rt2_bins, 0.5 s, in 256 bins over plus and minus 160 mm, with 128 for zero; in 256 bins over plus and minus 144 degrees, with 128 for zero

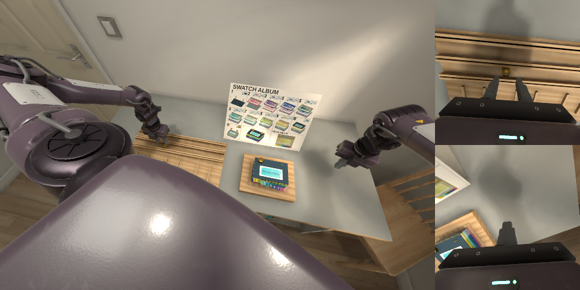R 627 -173 161, 0 0 -100, 12 -99 0, 0. L 276 545 76, 0 0 -100, 45 -89 0, 37. Base. Head 39 58. Camera 109 46 752, 41 33 -85, 62 -78 0

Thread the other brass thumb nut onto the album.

0 128 128 128 128 128 128 255 127 131 120 128 128 128 170 128 128 128 128 128
